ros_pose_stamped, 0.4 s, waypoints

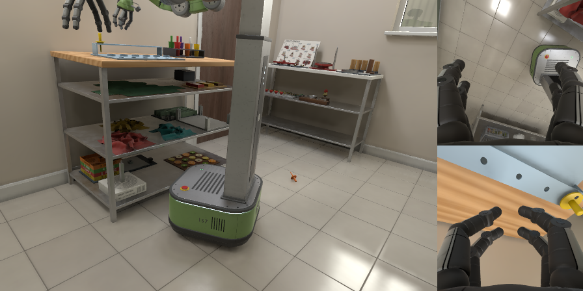R 680 -163 1022, 34 -1 -94, 2 100 -1, 23, tips 18 -19 147, 18 20 147, -18 19 146, -18 -19 146. L 333 505 987, 0 0 -100, 0 -100 0, 126, tips 18 74 147, 18 -74 147, -18 -74 147, -18 74 147. Base. Camera -342 1299 962, 25 -91 -34, -95 -29 7
right_pose: {position: {x: 0.6800, y: -0.1633, z: 1.0222}, orientation: {x: 0.009, y: 0.985, z: -0.005, w: 0.171}}
right_gripper: {position: 0.0231}
right_thumb: {thumb_x: 0.0180, thumb_y: -0.0194, thumb_z: 0.1465}
right_index: {index_x: 0.0184, index_y: 0.0197, index_z: 0.1465}
right_middle: {middle_x: -0.0184, middle_y: 0.0193, middle_z: 0.1464}
right_ring: {ring_x: -0.0184, ring_y: -0.0189, ring_z: 0.1461}
left_pose: {position: {x: 0.3329, y: 0.5049, z: 0.9866}, orientation: {x: 1.000, y: 0.000, z: -0.001, w: 0.000}}
left_gripper: {position: 0.1261}
left_thumb: {thumb_x: 0.0184, thumb_y: 0.0740, thumb_z: 0.1466}
left_index: {index_x: 0.0184, index_y: -0.0741, index_z: 0.1465}
left_middle: {middle_x: -0.0184, middle_y: -0.0741, middle_z: 0.1465}
left_ring: {ring_x: -0.0184, ring_y: 0.0741, ring_z: 0.1465}
base: {forward: 0.0000, left: 0.0000, turn_left: 0.000}

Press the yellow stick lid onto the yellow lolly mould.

right_pose: {position: {x: 0.7276, y: -0.0139, z: 1.0003}, orientation: {x: -0.071, y: 0.982, z: 0.012, w: 0.175}}
right_gripper: {position: 0.0229}
right_thumb: {thumb_x: 0.0180, thumb_y: -0.0191, thumb_z: 0.1465}
right_index: {index_x: 0.0184, index_y: 0.0198, index_z: 0.1465}
right_middle: {middle_x: -0.0184, middle_y: 0.0194, middle_z: 0.1464}
right_ring: {ring_x: -0.0184, ring_y: -0.0190, ring_z: 0.1461}
left_pose: {position: {x: 0.3329, y: 0.5053, z: 0.9863}, orientation: {x: 1.000, y: 0.000, z: 0.000, w: 0.000}}
base: {forward: -0.0002, left: 0.0000, turn_left: 0.000}
